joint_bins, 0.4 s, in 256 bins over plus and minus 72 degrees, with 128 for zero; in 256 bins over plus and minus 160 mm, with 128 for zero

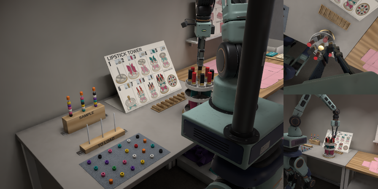R joints 38 20 -2 110 1 50 -85, 377 -278 994, 0 1 -100, 70 -71 0, 17. Torso joints 372. Base. Camera -368 711 1408, 69 -58 -43, -65 -76 -3

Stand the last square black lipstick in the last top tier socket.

128 129 128 129 128 126 128 0 128 128 128 128
